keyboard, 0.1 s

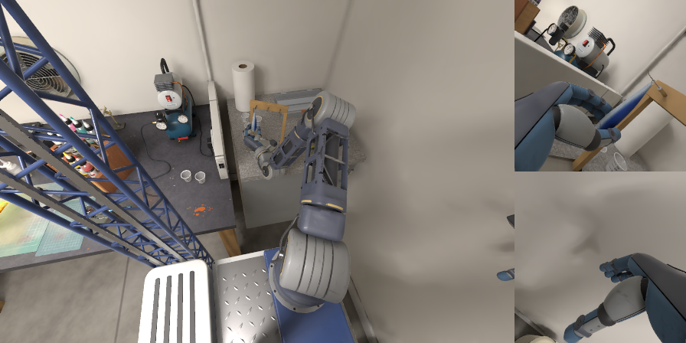R 523 435 72, 0 100 0, 98 0 19, 81, tips 13 -10 103, 18 89 104, 3 90 105, -11 90 102. L -15 612 666, 15 -9 98, 99 3 -15, 22, tips 12 -22 105, 21 -56 106, 6 -57 105, -9 -33 51. Camera 742, 0 82 58, 100 0 0

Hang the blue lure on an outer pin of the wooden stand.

L> z8 thumb 0 -1 0 index -1 1 0 middle 0 1 0 ring 0 0 2
